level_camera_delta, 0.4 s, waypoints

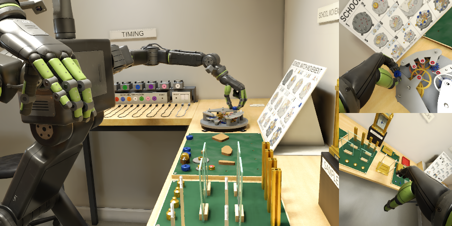R -178 89 472, 0 100 0, 93 0 -36, 96, tips 15 -12 123, 21 106 124, 4 106 125, -13 107 122, -28 104 102. L 269 279 1341, 0 100 0, -93 0 38, 16, tips 15 -31 124, 24 -62 126, 6 -62 126, -10 -42 56, -22 -42 51. Base. Camera 344, -1 21 98, 100 5 0

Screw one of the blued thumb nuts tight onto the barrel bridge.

R500500500500500500500 L501500501500570500485t500489497i499505498m500505498r499500500l500500501 B500500500
